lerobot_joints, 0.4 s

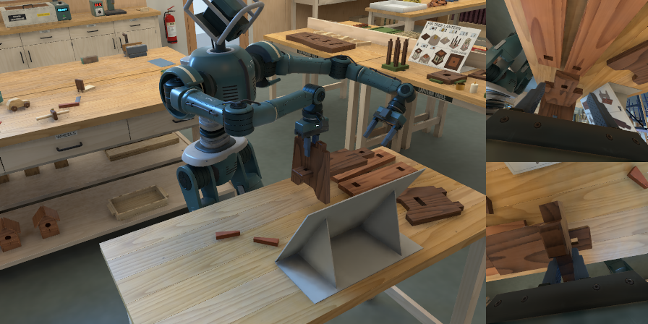R joints 89 10 -89 94 -91 91 -80, 414 30 1051, 0 -1 -100, -28 -96 1, 20. L joints 79 52 -88 56 130 -92 74, 507 325 1017, -20 -65 -73, 96 -29 -1, 80. Torso joints 486. Base. Camera 1150 -1084 1726, -61 64 -47, 74 67 -4
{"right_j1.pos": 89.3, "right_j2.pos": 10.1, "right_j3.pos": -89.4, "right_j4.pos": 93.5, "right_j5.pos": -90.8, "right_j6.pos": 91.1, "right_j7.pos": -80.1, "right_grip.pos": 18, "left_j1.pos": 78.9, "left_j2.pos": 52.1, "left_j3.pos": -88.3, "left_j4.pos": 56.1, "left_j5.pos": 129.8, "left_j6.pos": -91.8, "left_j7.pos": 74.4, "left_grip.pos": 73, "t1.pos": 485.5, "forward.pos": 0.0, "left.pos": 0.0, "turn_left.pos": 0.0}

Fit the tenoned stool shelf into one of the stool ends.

{"right_j1.pos": 89.4, "right_j2.pos": 10.6, "right_j3.pos": -89.0, "right_j4.pos": 94.2, "right_j5.pos": -90.9, "right_j6.pos": 90.7, "right_j7.pos": -79.9, "right_grip.pos": 0, "left_j1.pos": 78.8, "left_j2.pos": 52.3, "left_j3.pos": -88.3, "left_j4.pos": 56.3, "left_j5.pos": 129.8, "left_j6.pos": -91.7, "left_j7.pos": 74.5, "left_grip.pos": 73, "t1.pos": 485.8, "forward.pos": -4.4, "left.pos": 16.3, "turn_left.pos": -2.5}
